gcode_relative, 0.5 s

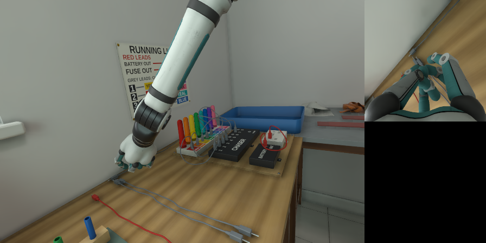R 778 183 61, 67 -10 -73, -71 20 -68, 23, tips 0 31 93, 19 -6 147, 10 -6 122, 7 -15 111, -19 -6 147. Base. Camera 308 489 319, 59 -77 -24, -80 -58 -13

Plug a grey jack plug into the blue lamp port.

G91 G1 X18.4 Y26.1 Z-28.7 A-3.4 B0.8 C12.1 S23.9
